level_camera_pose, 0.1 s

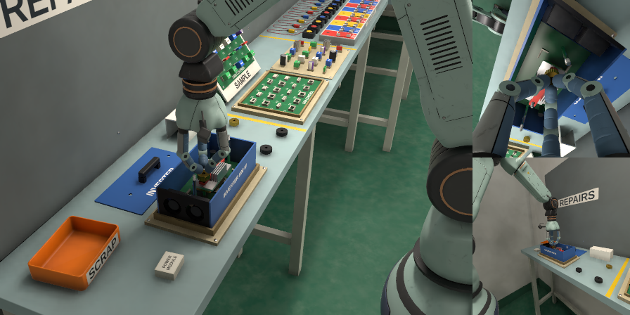R -60 522 779, 1 100 0, -92 1 40, 5, tips 0 -10 147, 9 5 146, -9 5 147. Base. Camera 613, 0 54 84, 100 0 0
R485631445501600500408501540005t500500500i500500500m500500500 B500500500

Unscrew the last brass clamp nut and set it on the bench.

R485631445501600500440501580004t500501500i499500500m501500500
